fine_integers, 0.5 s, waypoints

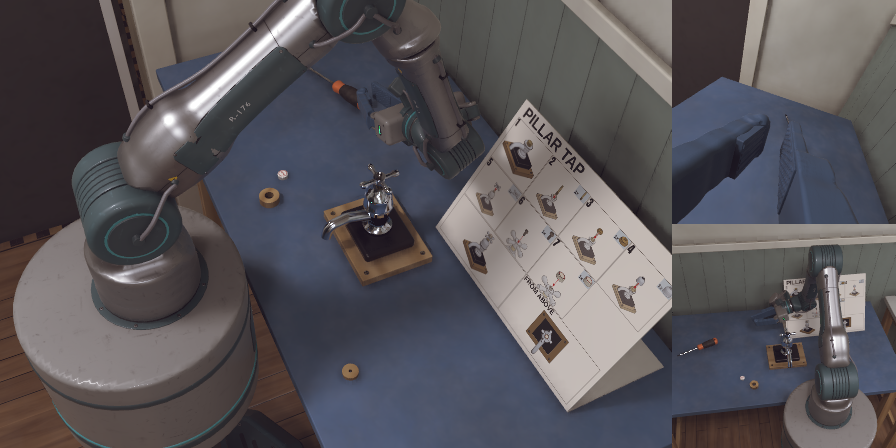R 502 239 1042, -10 95 -28, 99 11 0, 15. Base. Camera 31 -766 2000, 23 60 -77, 93 -37 -1
50246,23872,104206,-13244,-14764,-9937,1490,0,0,0

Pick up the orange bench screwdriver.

55833,40305,98158,-12233,-16145,-8944,1490,4,-3,3
